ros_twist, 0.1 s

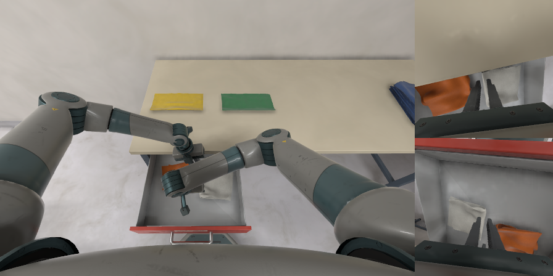R 381 46 733, 23 -23 -95, 0 97 -24, 18. L 485 46 734, -9 -25 -96, 0 -97 25, 18. Base. Head 0 55. Camera 128 1 1509, 57 0 -82, 0 -100 0

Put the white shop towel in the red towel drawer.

right_twist: {linear: {x: -0.001, y: 0.001, z: 0.084}, angular: {x: 0.26, y: -0.01, z: 0.00}}
right_gripper: {position: 0.018}
left_twist: {linear: {x: 0.003, y: -0.002, z: 0.088}, angular: {x: 0.26, y: -0.01, z: 0.00}}
left_gripper: {position: 0.018}
cmd_vel: {linear: {x: 0.000, y: 0.000}, angular: {z: 0.00}}
head: {pan: 0.00, tilt: 0.00}
